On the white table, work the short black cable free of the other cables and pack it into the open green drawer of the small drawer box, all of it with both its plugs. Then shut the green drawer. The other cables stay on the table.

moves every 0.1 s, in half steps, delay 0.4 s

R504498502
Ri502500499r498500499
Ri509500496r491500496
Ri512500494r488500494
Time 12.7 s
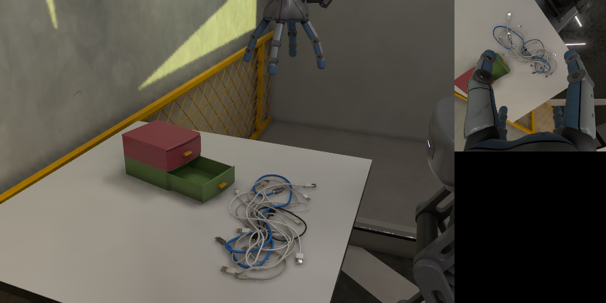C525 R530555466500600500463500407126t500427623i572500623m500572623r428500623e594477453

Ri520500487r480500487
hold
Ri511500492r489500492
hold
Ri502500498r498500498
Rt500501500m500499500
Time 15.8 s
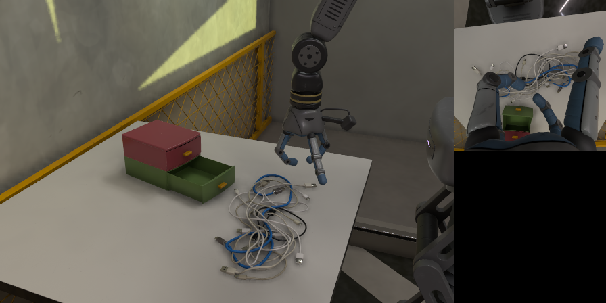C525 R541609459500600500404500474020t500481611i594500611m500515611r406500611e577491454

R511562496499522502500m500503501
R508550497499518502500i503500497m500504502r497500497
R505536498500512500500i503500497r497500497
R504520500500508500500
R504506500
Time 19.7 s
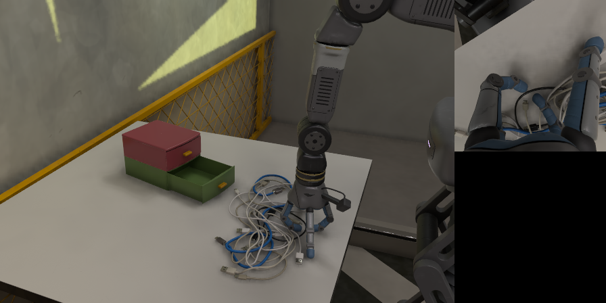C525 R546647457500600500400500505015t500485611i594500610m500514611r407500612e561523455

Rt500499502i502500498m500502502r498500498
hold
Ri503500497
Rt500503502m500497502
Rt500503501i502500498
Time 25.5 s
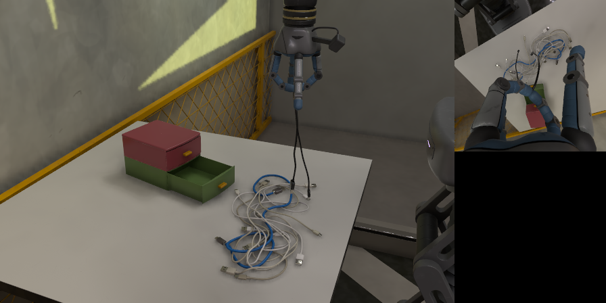C525 R535569461500600500400500505000t500495611i580500620m500506611r424500622e594477452

hold
hold
hold
hold
hold
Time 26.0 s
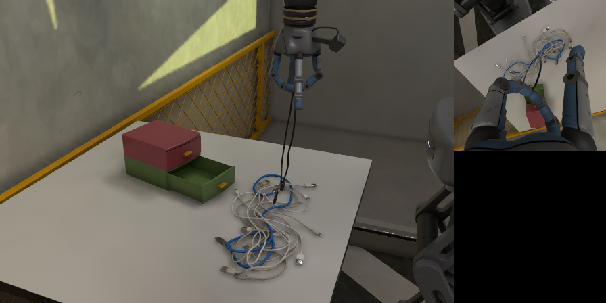C525 R535569461500600500400500505000t500495611i580500620m500506611r424500622e594477451

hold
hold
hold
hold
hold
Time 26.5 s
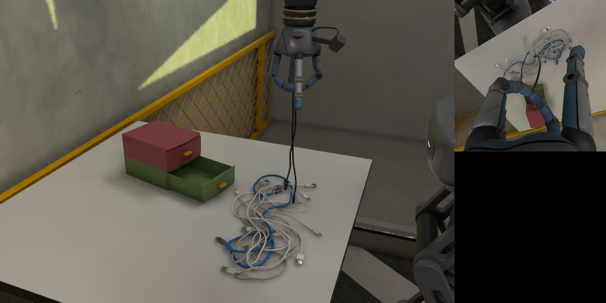C525 R535569461500600500400500505000t500495611i580500620m500506611r424500622e594477451

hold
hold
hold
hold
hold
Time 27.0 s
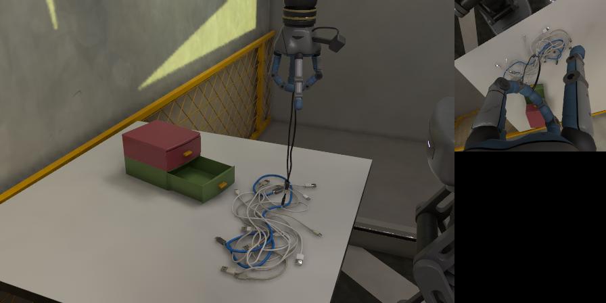C525 R535569461500600500400500505000t500495611i581500620m500506611r424500622e594477451

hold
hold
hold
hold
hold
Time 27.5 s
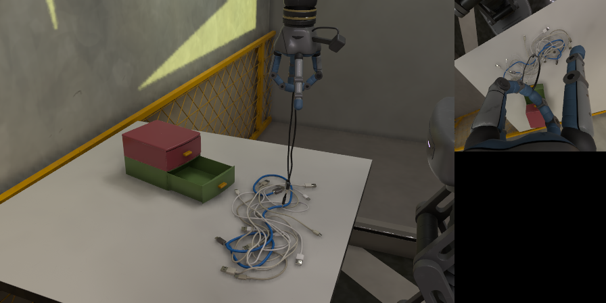C525 R535569461500600500400500505000t500495611i581500620m500506611r424500622e594477451

R495498511501504503500
R486496520504508506500
R478494527505512509500
R471492533505514512500
R465492541506518514500
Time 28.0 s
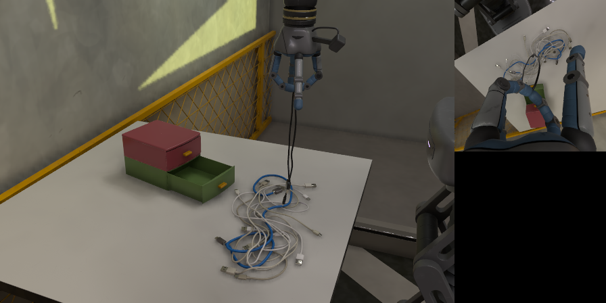C525 R535569461500600501400500506000t500495611i581500620m500506611r424500622e594477451

R460490545506522514500
R455490551507524517500
R451488556508524520500
R448488557507526521500
R448490557507526521500
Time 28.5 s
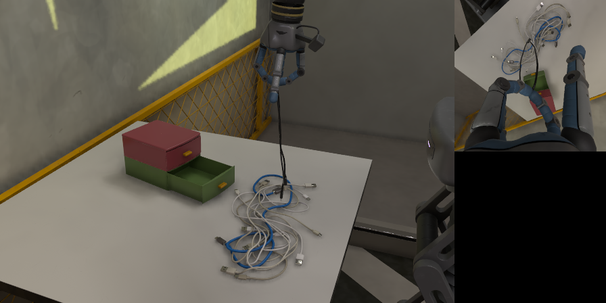C525 R526568470490599506403489520000t500495611i581500620m500506611r424500622e592478454

R448490557507524523500
R451488554507524523500
R456490550505522522500
R460492545506518521500
R467492540505516518500
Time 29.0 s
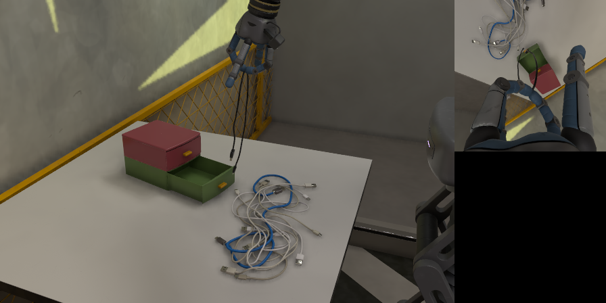C525 R511566485475595517413471541000t500495611i581500620m500506611r424500622e586483458

R474492532504514515500
R479494525503510512500
R484494519502508510500
R493496510
hold
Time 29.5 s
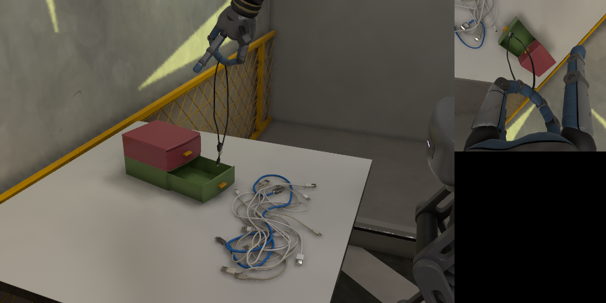C525 R499564498462589526429454554000t500495611i581500620m500506611r424500622e582488462

hold
hold
hold
hold
hold
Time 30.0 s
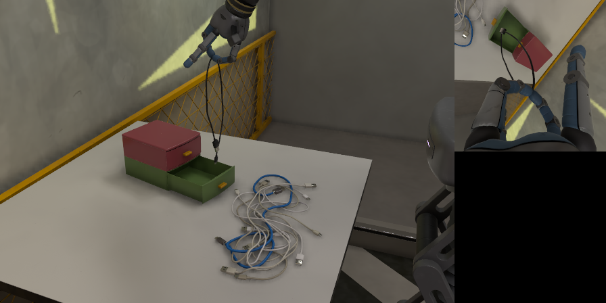C525 R496563501459586529435450557000t500495611i581500620m500506611r424500622e580490463

hold
hold
hold
hold
hold
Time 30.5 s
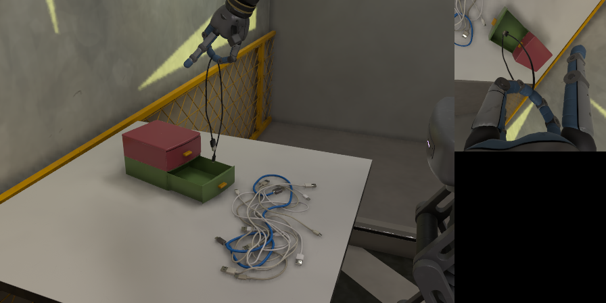C525 R496563501459586529435450556000t500495611i581500620m500506611r424500622e580490463

hold
hold
hold
hold
hold
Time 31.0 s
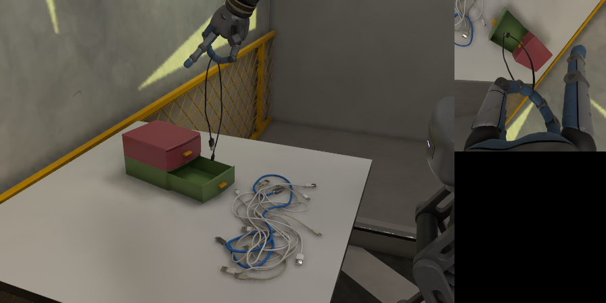C525 R496563501459586529435450556000t500495611i581500620m500506611r424500622e580490463

R504510502
R503524504
R503536504
R505544504
R505548503
R505546503
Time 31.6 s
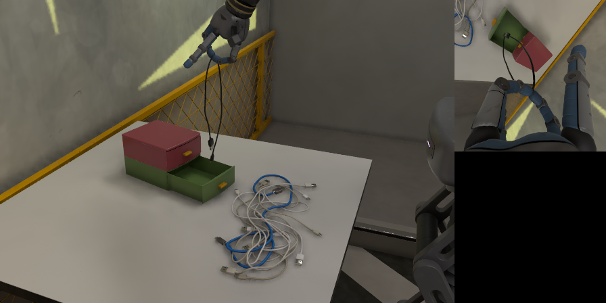C525 R496564501459586529435450556000t500495611i582500620m500506611r424500622e580490463

R505542503
R503538508499502502500
R492528530496504503500
R481522553496508505500
R474522558496510505500
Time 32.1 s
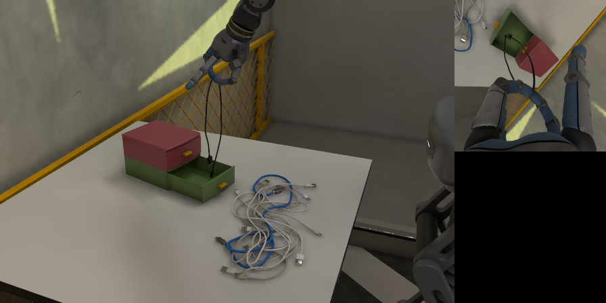C525 R496577502459586529435450556000t500495611i582500620m500506611r424500622e577495465

R473524551496510505500
R475528537496508505500
R477530520497508505500
R476534504497506505500
R475538492497504505500
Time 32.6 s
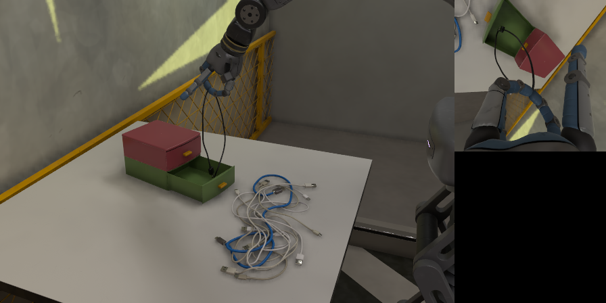C525 R492586511458586529439450561000t500495611i582500620m500506611r424500622e572505470

R479542483
R482542478501498503500
R483542476504494502500
R485540477506492501500
R485536477507490499500
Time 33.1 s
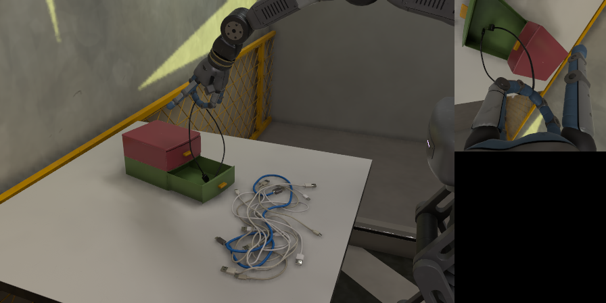C525 R485595516457586529445450567000t500495611i582500619m500506611r424500622e567520473

R485532475506488501500
R482522469505488503500
R476514462505490504500
R472506453504494506500
R470500448504496506500
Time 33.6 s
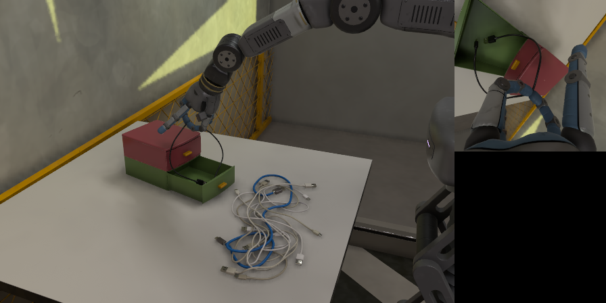C525 R479607509455584529442447562000t500495611i582500619m500506611r424500622e564532470

R473498445504496506500
R481498444505494504500
R490502446504492500500
R499508451504492495500
R509514458503492493500
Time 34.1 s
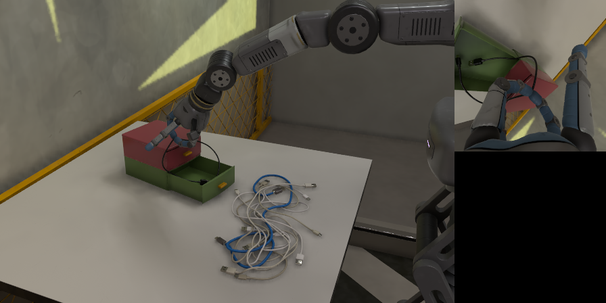C525 R472611498449581529439442555000t500495611i582500619m500506611r424500622e562539464

R518516467504492491500
R526516475505492489500
R531516482503496490500
R537512493499500493500
R539512506498502495500
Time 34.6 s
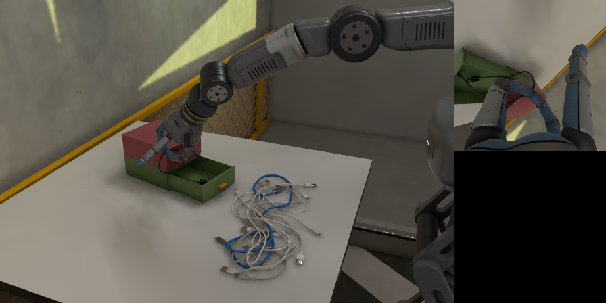C525 R469614484449581529435441548000t500495611i583500619m500506611r424500622e560540457

R543510521498504495500
R547508532
R549508546497504496500
R548510557
R545514567499502497500
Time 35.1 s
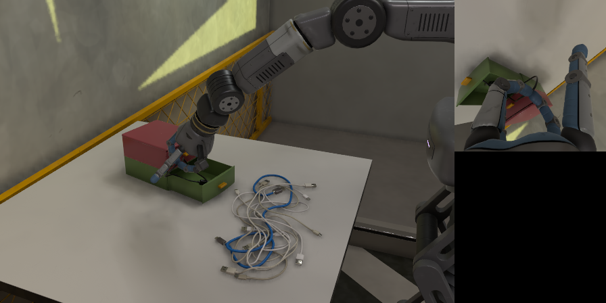C525 R477619480454584529429446545000t500495611i583500619m500506611r424500622e560533455

R538514568499504497500
R527516560496508498500
R512518548496510500500
R499518535495512502500
R490516522494512504500
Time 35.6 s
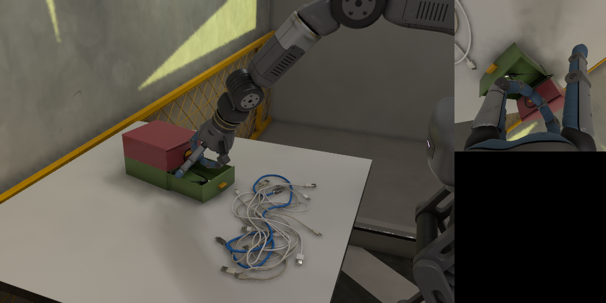C525 R489622493458586529429449548000t500495611i583500619m500506611r424500622e562527464

R487512514496510505500
R490508506496508505500
R496502503
hold
hold
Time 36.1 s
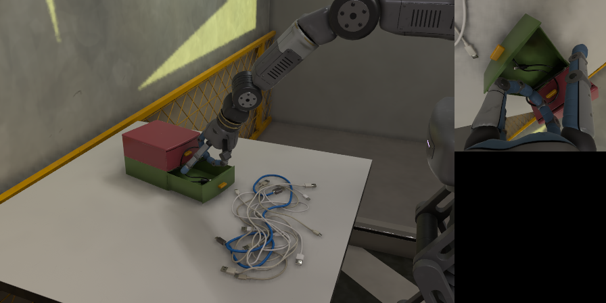C525 R491628505460587529434451557000t500495611i583500619m500506611r424500622e564534470

hold
hold
hold
hold
R501496498
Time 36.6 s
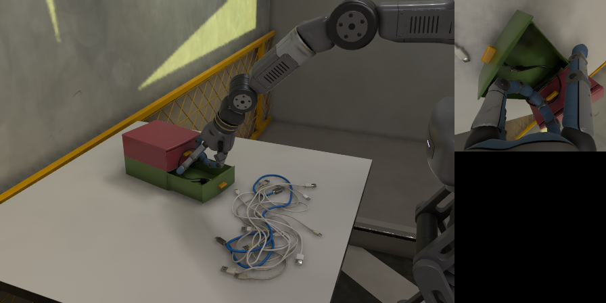C525 R490629506460587529437451560000t500495611i583500619m500506611r424500622e564538470

hold
hold
hold
hold
hold
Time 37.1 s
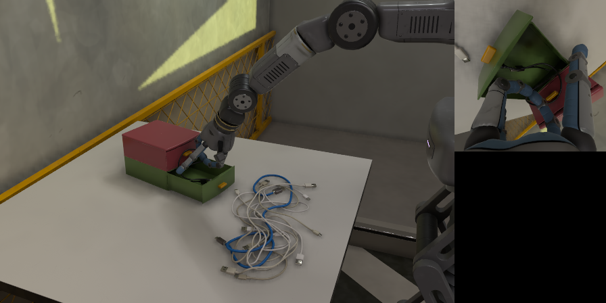C525 R489629506460587529437451560000t500495611i583500619m500506611r424500622e564538470

hold
hold
hold
hold
hold
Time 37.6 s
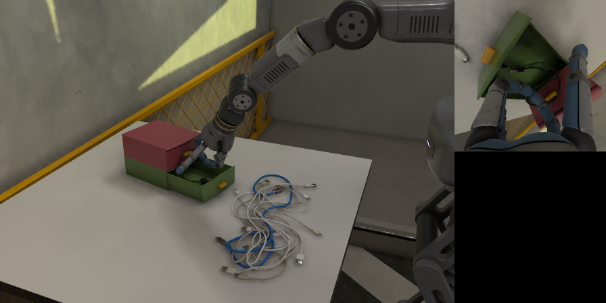C525 R489629506460587529437451560000t500495611i583500619m500506611r424500622e564538470

hold
hold
hold
hold
hold
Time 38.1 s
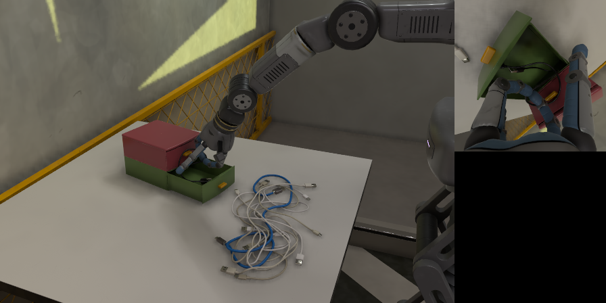C525 R489629506460587529437451560000t500495611i583500619m500506611r424500622e564538470

hold
R512496495
R521496488
R525494485
R525494485
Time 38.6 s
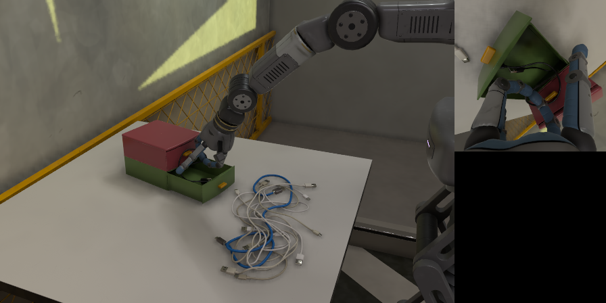C525 R489629506460587529437451560000t500495611i583500619m500506611r424500622e564538470

R523494485502502501500
R520494485
R516496490500500500500
hold
hold
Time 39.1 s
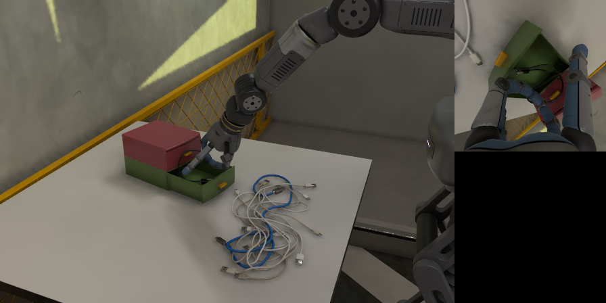C525 R494628503460587529437451560000t500495611i583500619m500506611r424500622e564531469

R502498501
hold
hold
hold
hold
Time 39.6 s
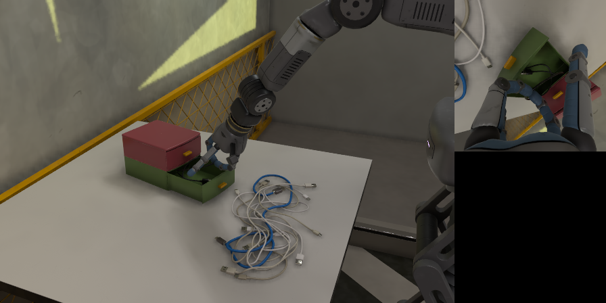C525 R496628501460587529437450560000t500495611i583500619m500506611r424500622e564528468

hold
hold
hold
hold
hold
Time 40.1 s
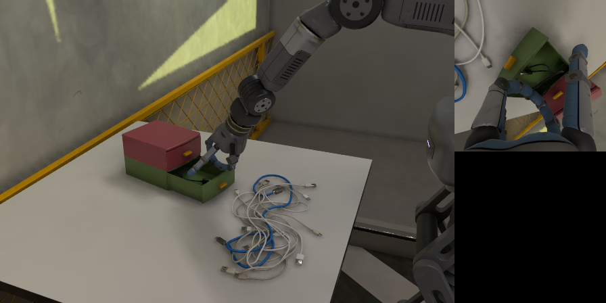C525 R496628501460587529437450560000t500495611i583500619m500506611r424500622e564528468

R494502508
R485506513
R481508515
R481506517
R481504517500500500500
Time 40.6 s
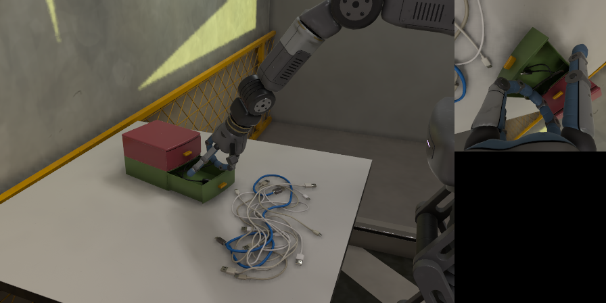C525 R496628501460587529437450560000t500495611i583500619m500506611r424500622e564528468

R484502514
R491498509
hold
hold
hold
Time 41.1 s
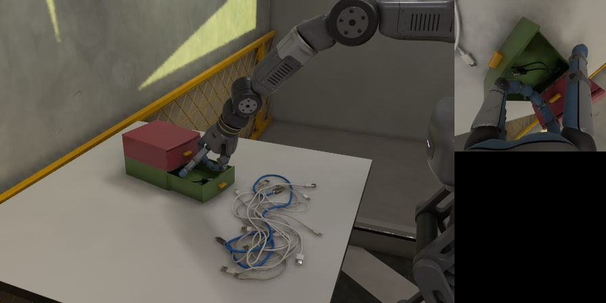C525 R491630505460587529437451560000t500495611i583500619m500506611r424500622e564537470

hold
hold
hold
hold
hold
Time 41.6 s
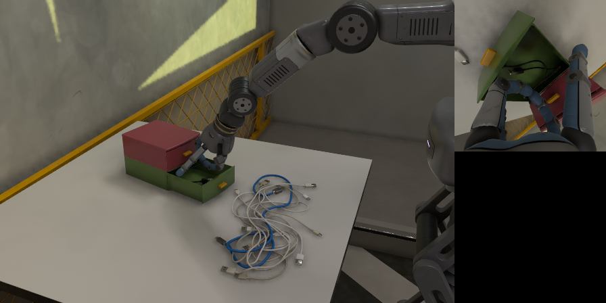C525 R489631506460587530437451560000t500495611i583500619m500506611r424500622e564540470

hold
hold
hold
Ri503500498
R502494501t500502497i504500497m500494495r495500497
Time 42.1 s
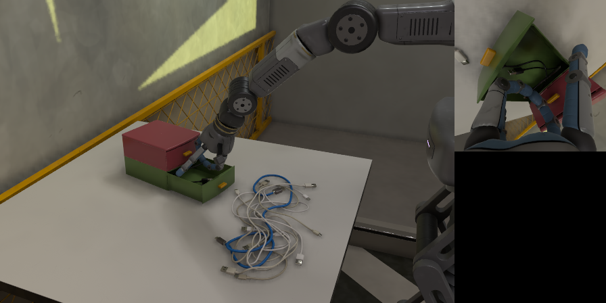C525 R489630506460587530437450560000t500495611i583500619m500506611r424500622e564540470

R502492501t500496499i506500496m500502498r487500493
R504490500t500491500i510500492m500508500r485500491
R504490500t500491501m500509501
R504488500m500507502r490500492
Rt500498501m500503501
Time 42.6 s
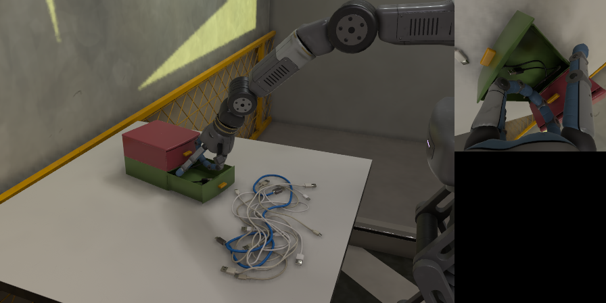C525 R489630506460587530437450560000t500495611i584500618m500506611r424500621e564539470

R503496499i504500497
hold
Ri504500497
Ri503500497
Ri503500497
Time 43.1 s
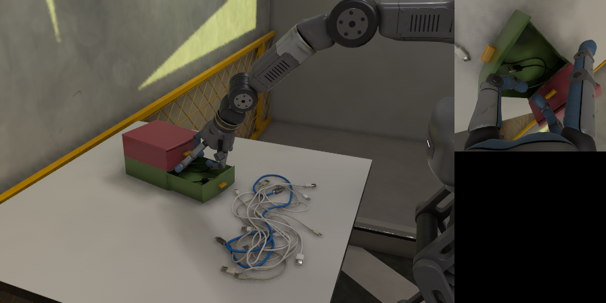C525 R490628506460587530437450560016t500485611i589500614m500514611r406500610e564537470

Ri503500497
Ri502500498
hold
Ri502500498
Ri502500498
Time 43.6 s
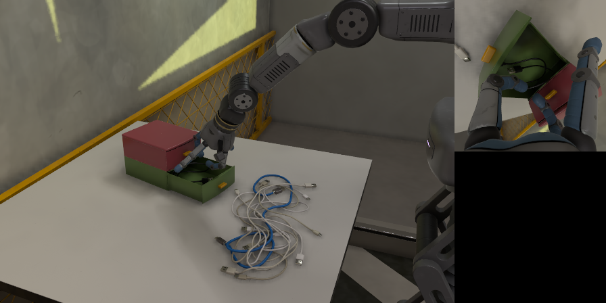C525 R490628506460587530437450560016t500485611i592500612m500514611r404500609e564537470

hold
hold
Ri504500497
R504494500
R508482497
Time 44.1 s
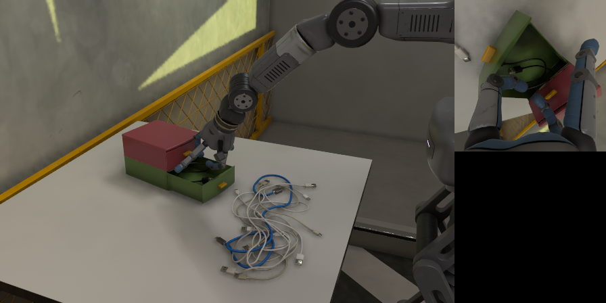C525 R490628506460587530437450560016t500485611i591500613m500514611r404500609e564537470

R512470493i503500497
R518466486501498498500i503500497
R525466481503498495500i503500497
R535468470506496492500
R545476462510494489500
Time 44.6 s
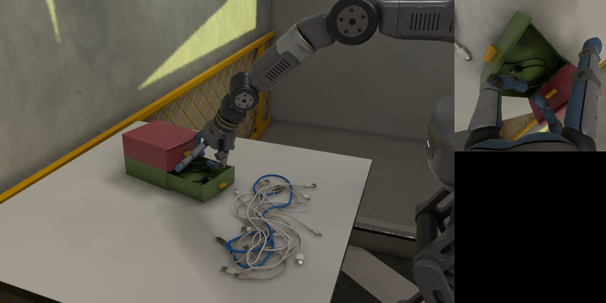C525 R490627505460587530437450560016t500485611i593500611m500514611r404500609e564535470

R553490455511494487500
R554502453510494489500
R552510456508494488500
R547514463507494490500
R536514471505496494500
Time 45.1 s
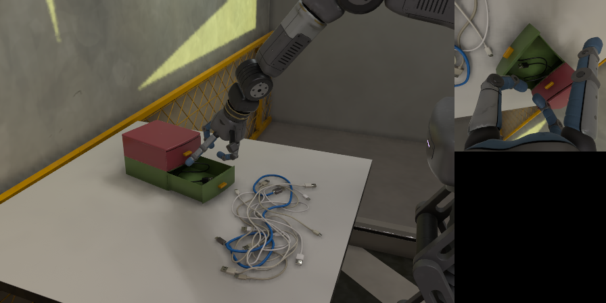C525 R498619499464587532432452555016t500485611i593500611m500514611r404500609e564520466

R527508482504498495500
R515504492
hold
hold
R502496501
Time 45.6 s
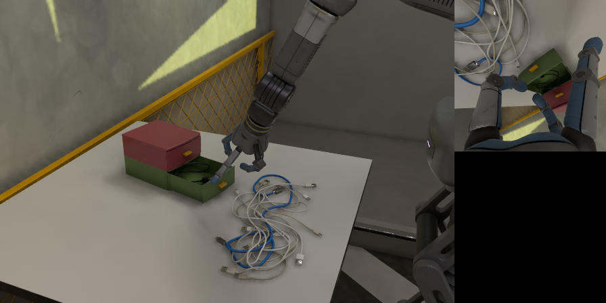C525 R510622487470588537425454548016t500485611i593500611m500514611r404500609e564514459

hold
Rt500501500i502500498m500500501r501500501
Rt500507503i490500507m500500506r512500509
Rt500521505i466500518m500504514r540500521
Rt500532500i446500519m500501515r564500521
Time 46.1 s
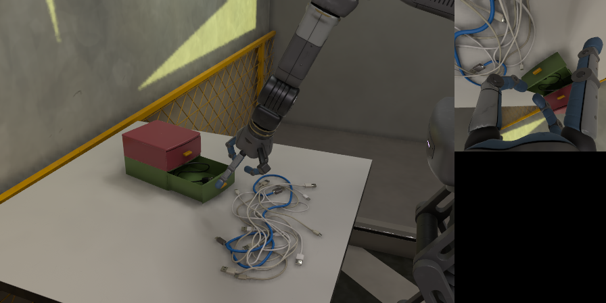C525 R512623486471588538424455547016t500485611i593500611m500514611r404500609e564514458

Rt500530494i443500511m500501512r561500513
Rt500519493i463500503
Ri484500500
Ri493500499m500498500
Rm500498500r507500499
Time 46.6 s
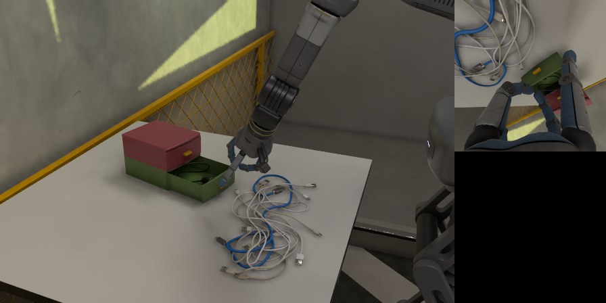C525 R512623486471588538424455547001t500505617i562500628m500519624r437500628e564514458

R502504501t500505495m500498500
R500518504500502500500t500505495
R497530507497504501500i503500500m500497499
R493540510497504501500i503500500m500496499r501500500
R490540511499504502500i503500500
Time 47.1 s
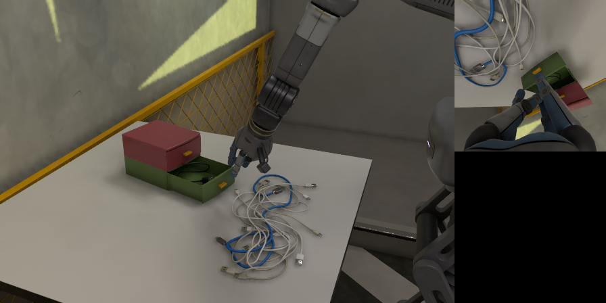C525 R512623486471588538424455547000t500519614i519500631m500525632r479500631e564514458

R488530512499504502500t500505495i503500501
R485518513i505500501m500496499
R483512516t500505495i504500501
R481510517501500503500t500504497
R480510519t500505495
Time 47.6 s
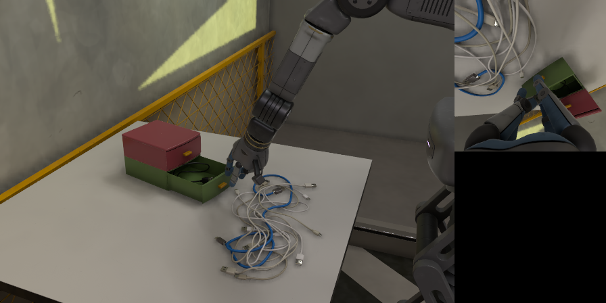C525 R510632488472588538426455550000t500520613i516500631m500526632r482500631e562523459

R479512521502498505500t500504496
R473510523502498510500t500503497
R466506528504498515500t500504496
R456506536505496518500m500496499
R449506542505496522500
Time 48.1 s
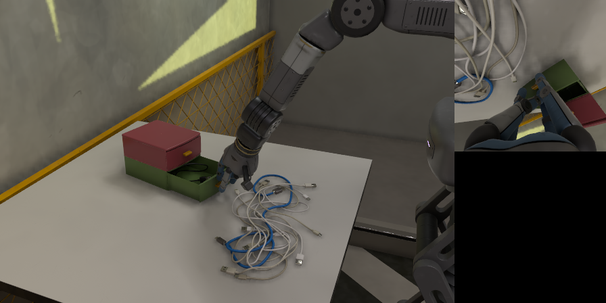C525 R504636492471588538427454551000t500521612i520500631m500525631r482500631e561531461

R447504545507496523500m500497499
R451504541507496523500t500502498
R462504533506498519500t500504496
R473502523503498512500t500502498
R488500512m500497499
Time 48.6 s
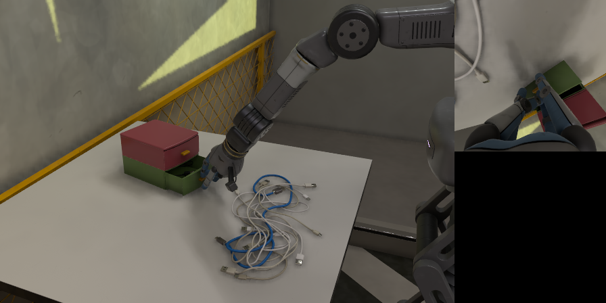C525 R493639501458581540433442547000t500521612i520500631m500525631r482500631e562542465

R498498504501500503500m500496499
Rm500495499
Rm500494500
hold
R504494500t500502498m500493499
